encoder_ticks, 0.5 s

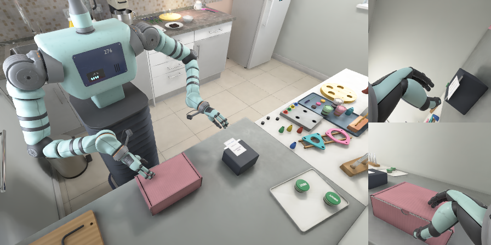R joints 5 23 -40 118 12 -65 93, 390 -46 93, 22 54 -81, 97 -19 14, 62, tips 13 3 105, 18 77 105, 4 78 105. L joints 1 59 -39 113 -39 -56 112, 449 341 125, 72 19 -67, -69 8 -72, 26, tips 13 -20 105, 17 -58 105, 4 -58 105. Torso joints 379. Base. Camera 797 -199 775, -53 46 -71, 65 76 0
2109,2312,1588,3394,2185,1309,3103,62,13,3,105,18,77,105,4,78,105,2061,2718,1608,3333,1608,1411,3317,26,13,-20,105,17,-58,105,4,-58,105,379,0,0,2048

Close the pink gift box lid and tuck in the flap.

2107,2311,1585,3379,2175,1328,3102,63,13,2,105,18,77,105,3,79,105,2062,2718,1608,3332,1609,1412,3316,26,13,-20,105,17,-59,105,4,-58,105,379,0,0,2048
